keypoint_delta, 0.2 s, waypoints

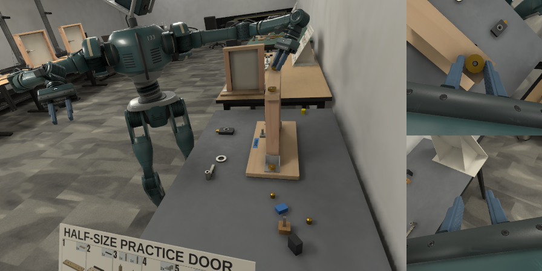R -504 262 723, 30 58 -76, -93 0 -37, 38. L 287 295 1097, -50 86 -11, -24 -1 97, 33. Base. Camera 1378, -7 48 88, 99 14 0

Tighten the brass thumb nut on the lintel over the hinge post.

R500500500 L495500513496500482526500470 B500500500
